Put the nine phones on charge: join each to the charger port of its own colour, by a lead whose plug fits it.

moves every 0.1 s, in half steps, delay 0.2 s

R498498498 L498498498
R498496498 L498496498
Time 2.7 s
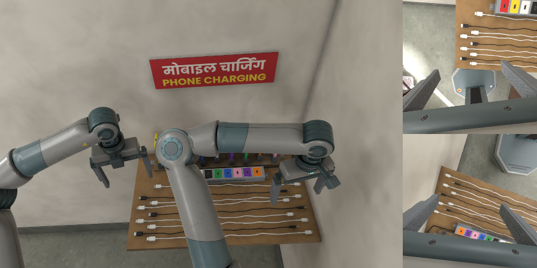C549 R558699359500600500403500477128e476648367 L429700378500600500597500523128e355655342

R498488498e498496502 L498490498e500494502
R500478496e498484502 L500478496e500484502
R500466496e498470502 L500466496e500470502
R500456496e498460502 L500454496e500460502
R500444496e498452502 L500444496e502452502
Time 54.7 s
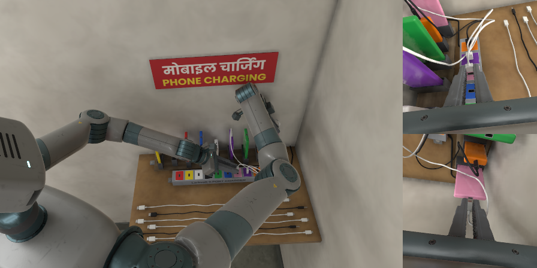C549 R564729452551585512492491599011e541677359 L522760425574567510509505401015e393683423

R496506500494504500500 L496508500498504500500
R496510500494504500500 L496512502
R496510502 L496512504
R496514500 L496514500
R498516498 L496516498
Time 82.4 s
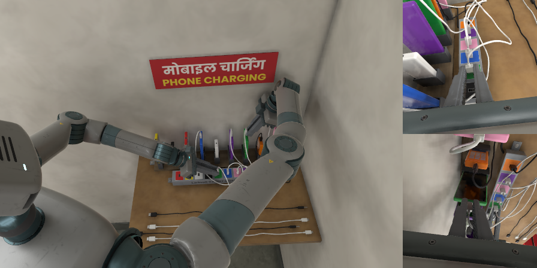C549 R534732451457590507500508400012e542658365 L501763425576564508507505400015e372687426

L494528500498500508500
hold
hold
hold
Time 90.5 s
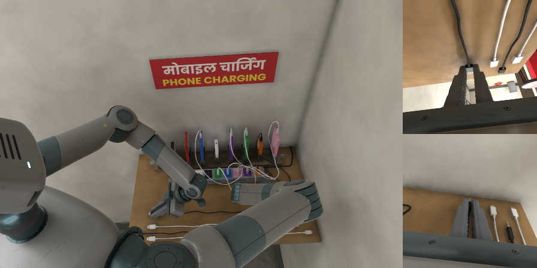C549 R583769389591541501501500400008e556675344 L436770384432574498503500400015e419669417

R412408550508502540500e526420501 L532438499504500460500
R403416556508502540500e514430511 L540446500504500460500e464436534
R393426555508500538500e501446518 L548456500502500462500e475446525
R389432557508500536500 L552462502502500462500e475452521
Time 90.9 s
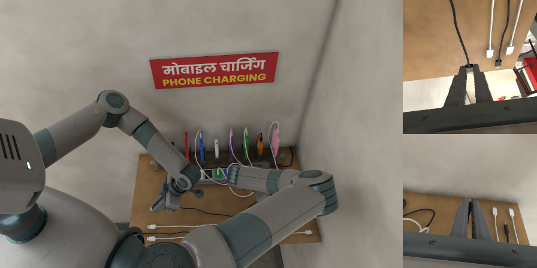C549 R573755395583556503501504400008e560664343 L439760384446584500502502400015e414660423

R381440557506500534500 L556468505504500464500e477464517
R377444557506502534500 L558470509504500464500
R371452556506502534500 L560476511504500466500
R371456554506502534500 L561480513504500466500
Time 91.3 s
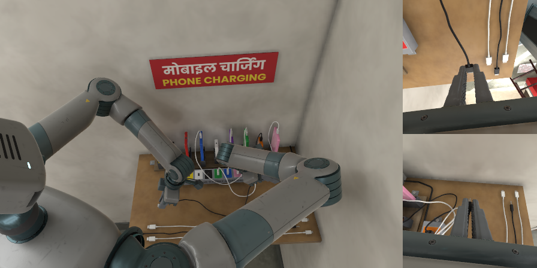C549 R553743405567574505499508400008e559654347 L449753384467595502503504400015e409650427

R367460554506502534500 L563484517504500466500
R367464554504502534500 L565486519504500464500
R363468554504502534500e458492550 L567488523502500464500
R364472552504502534500 L565492527502500464500
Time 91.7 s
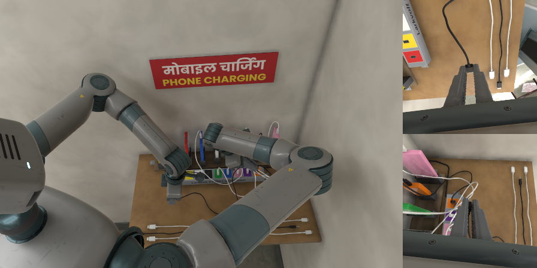C549 R532736414552585507496511401008e555653354 L459750387486599504504505400015e405648429

R359476554504504536500 L565494533504500464500
R360480552504504536500 L562498537504500462500
R360486552504504538500 L562500543504500460500
R360490552506504540500 L560504547504500460500e449528514
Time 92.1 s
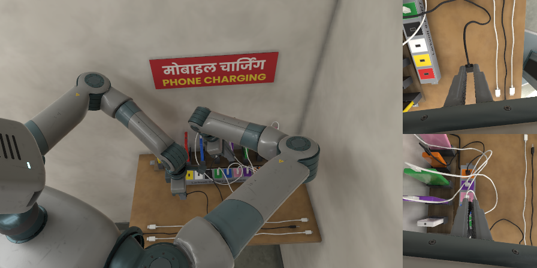C549 R510732423535593508492512401008e547652362 L470749392505600506505505400015e400650431

R357494554506504542500 L560508555504500458500e443534513
R357498554504504544500 L557510561504500456500e433542513
R362504552504504546500 L551516568504500452500e423554511
R370508552504504548500 L545518572502500450500e414568506
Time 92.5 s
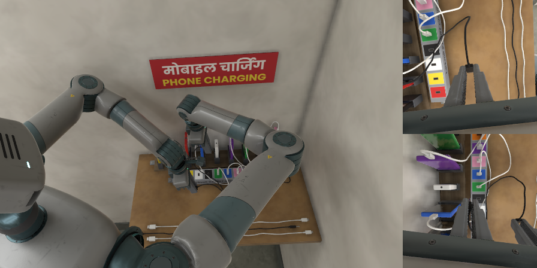C549 R490731431516598510487512402008e541655366 L479750398524597507506506400015e394653432

R384514549504504548500 L535522574502500450500
R398516545502504548500 L529524573504500450500
R420518540502504546500 L517526567504500454500
R438520535502504544500 L511526561504500456500
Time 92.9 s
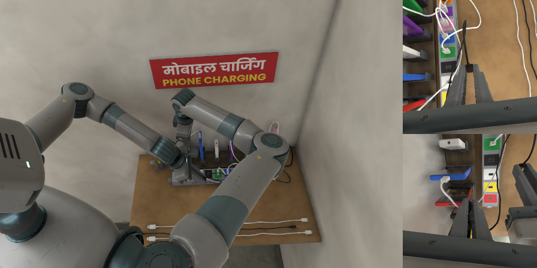C549 R467732440487599510482508402008e533664371 L488753412552585508508505400015e378666433

R459520526502504536500 L504524548504500464500
R473518521501504528500 L500522536503500472500
R483514515501502518500 L499516524503500482500
R489512512 L499514516
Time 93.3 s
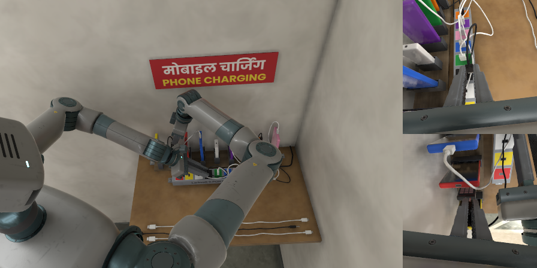C549 R456736446465593511478504402008e530673369 L490758422570571510509505401015e365679430

R496506508 L500508510500500496500
hold
hold
hold
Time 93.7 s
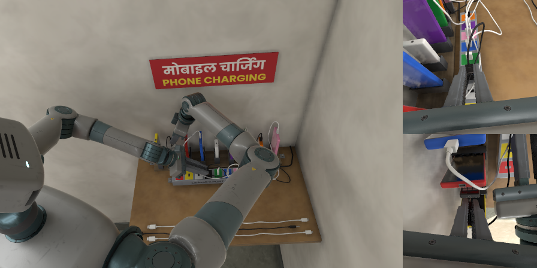C549 R455738449459591512477503403008e529675369 L490760425574567510509506401015e363682429

hold
hold
hold
R500498496 L502498496
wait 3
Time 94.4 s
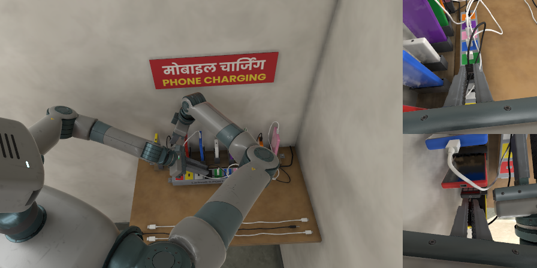C549 R455738449459591512477503403008e529675369 L490760425574567510509505401015e363682429

R500500496
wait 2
R500502498498500500500 L500504498498502500500
R500504498494498500500 L500510500496504500500
R498508498 L500512500
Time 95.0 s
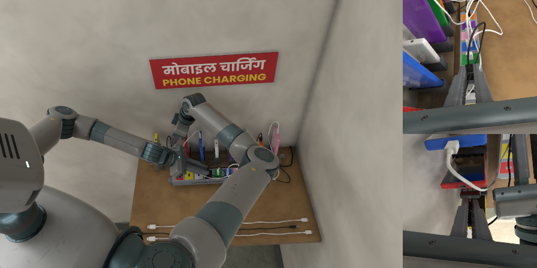C549 R455738449459591512477503403008e529675369 L490760425574567510509505401015e363682429

R498510498 L500514500
R500516498 L498516498
R500518498 L498522496
R500516498 L498524494
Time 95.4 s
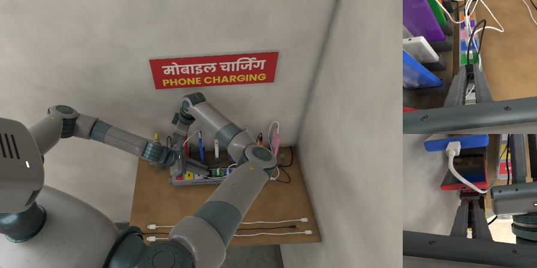C549 R455740449459591509478500402008e527675370 L491762425574566508507504400015e364682429

hold
hold
R504506498
hold
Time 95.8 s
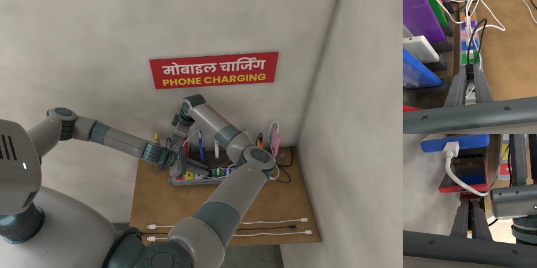C549 R454741449459591510478501402008e527677370 L491762425576565508507504400015e363684428

hold
L498512494
L498506494
L500500492
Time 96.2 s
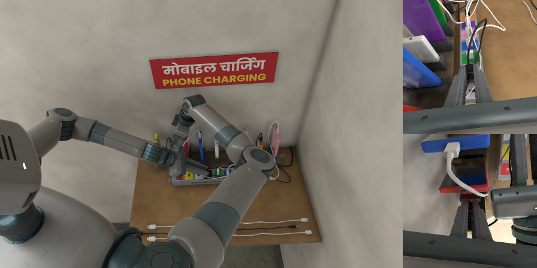C549 R454741449459591510478501402008e527677370 L491762425576565508507504400015e363683428

L500498492
hold
hold
L500504496
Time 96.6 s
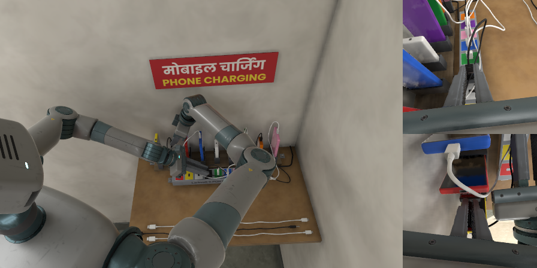C549 R455741449459591509478500402008e527677370 L491762425574566508507504400015e363682429

L498508496
L498516496
L498522496
L498522496
hold
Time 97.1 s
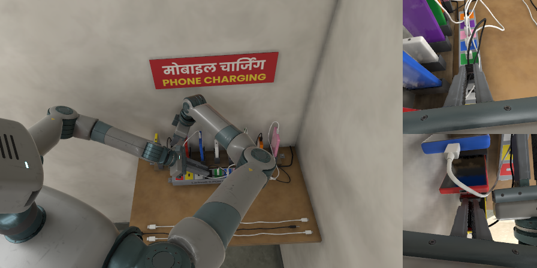C549 R455741449459591510478500402008e527677370 L491762425575566508507504400015e363682429

hold
hold
L498520492498502506500
hold
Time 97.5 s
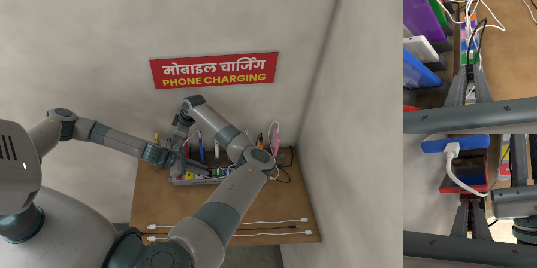C549 R455741449459591510478501402008e527677370 L491762425576565509507504400015e363684428

hold
hold
hold
hold
L498512492
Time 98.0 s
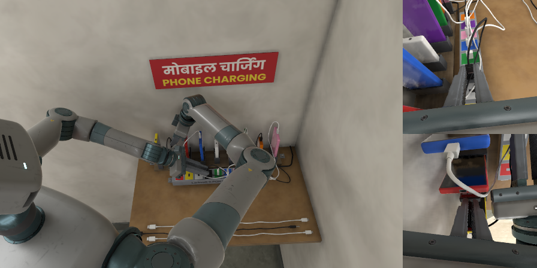C549 R455741449459591510478501402008e527677370 L491762425576565508507504400015e363683428

L498504492
L498496492
L500490492
hold
hold
